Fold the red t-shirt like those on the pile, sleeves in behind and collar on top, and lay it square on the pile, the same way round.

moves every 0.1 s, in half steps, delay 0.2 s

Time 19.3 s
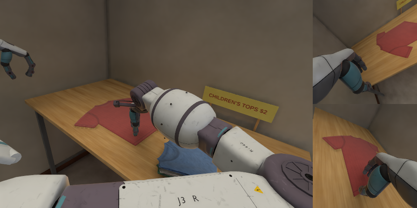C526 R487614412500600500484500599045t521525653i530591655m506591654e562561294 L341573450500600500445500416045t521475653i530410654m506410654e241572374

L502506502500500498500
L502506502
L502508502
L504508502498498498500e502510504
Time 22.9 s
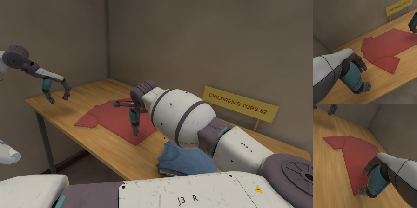C526 R487614411500600500484500599045t521525653i530591655m506591654e562561294 L383602450513599490439500421045t521475653i530410654m506410654e259592396

L541510490502506500500e518494524
L539510490502506500500e518494524
L537510490502506500500e520490524
L537510488e518490522
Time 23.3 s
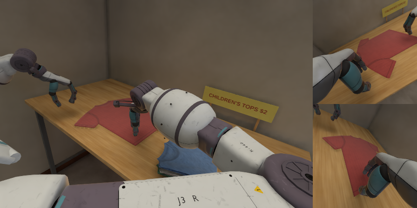C526 R487614411500600500484500599045t521525653i530591655m506591654e562561294 L392604448513599491436501423045t521475653i530410654m506410654e263592401

L535508488502504500500e518488522
L533508489502506502500e516486522
L531508489502506502500e518484522
L531508489502506502500e516484521
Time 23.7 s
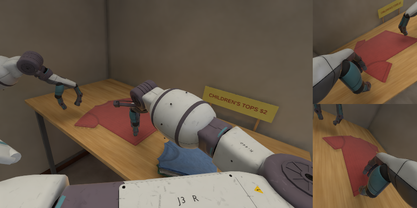C526 R487614411500600500484500599045t521525653i530591655m506591654e562561294 L399607445512599492433502426045t521475653i530410654m506410654e267590406

L529510489e516486519
L525508491502504502500e516484519
L523508492502504502500e512482517
L523506490502504502500e514482517
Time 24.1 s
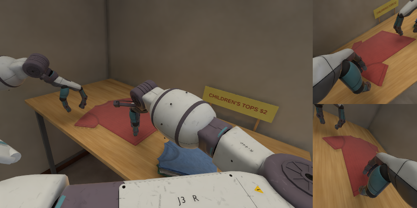C526 R487614411500600500484500599045t521525653i530591655m506591654e562561294 L406609443510599492431501428045t521475653i530410654m506410654e271587411

L521506490502504504500e516482519
L517506492502504504500e516482517
L515508492502504502500e509484511
L515506492502504502500e509482511
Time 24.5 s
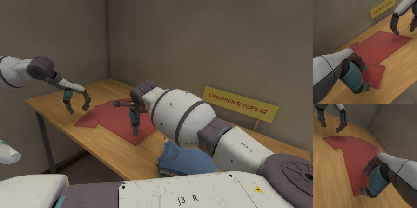C526 R487614411500600500484500599045t521525653i530591655m506591654e562561294 L410610441507600494428501430045t521475653i530410654m506410654e275583415

L513506493502502502500e509482511
L514506495504502502500e509482511
L512506495502502504500e507484511
L510504495502502504500e511484511
